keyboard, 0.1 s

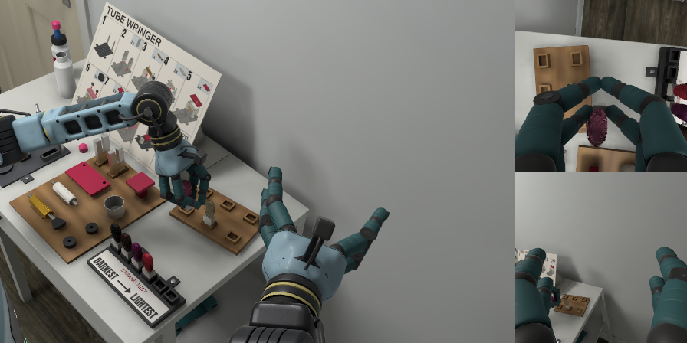R 116 489 451, 30 7 95, 94 13 -31, 112, tips 19 -66 131, 19 66 131, -19 66 131, -19 -66 131. L -65 848 785, 35 91 -24, -61 3 -79, 0, tips 19 7 130, 19 -7 130, -19 -16 131, -19 13 131. Base. Camera 980, 6 69 72, 100 -8 0

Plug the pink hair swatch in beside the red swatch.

L> a7 r5 s23 e1
